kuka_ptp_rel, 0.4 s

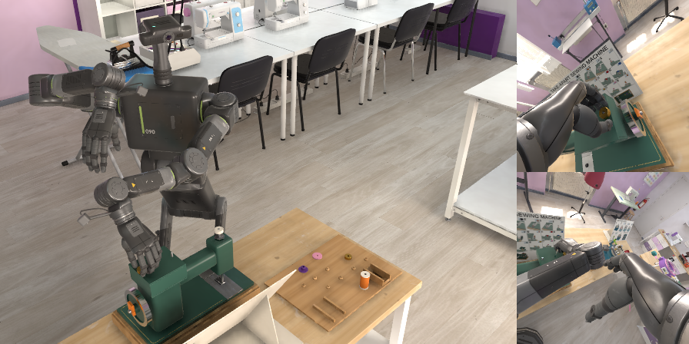R joints 119 13 -83 79 -99 94 -114, 505 8 536, 0 0 -100, 100 0 0, 96, tips 15 -12 123, 21 106 124, 4 106 125, -13 107 122, -28 104 102. L joints 79 -6 -43 35 5 -100 78, 668 124 291, 0 0 -100, -55 -84 0, 28, tips 15 -25 124, 21 -69 125, 4 -68 125, -12 -70 122, -27 -71 109. Torso joints 373. Base. Camera 1712 638 1280, -84 -15 -52, -17 99 -1

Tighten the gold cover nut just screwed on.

R: PTP_REL {A1 0.05, A2 -0.02, A3 0.02, A4 -0.04, A5 0.03, A6 0.03, A7 -0.02}
L: PTP_REL {A1 0.00, A2 1.93, A3 -3.91, A4 2.41, A5 4.00, A6 -0.56, A7 1.59}
L: GRIP(16.4)
L: SET_thumb({thumb_x -0.2, thumb_y -5.1, thumb_z 0.0})
L: SET_index({index_x 0.1, index_y 5.3, index_z -0.1})
L: SET_middle({middle_x -0.4, middle_y 4.6, middle_z 0.2})
L: SET_ring({ring_x 0.0, ring_y 5.9, ring_z 0.1})
L: SET_little({little_x -0.1, little_y 11.0, little_z 0.0})
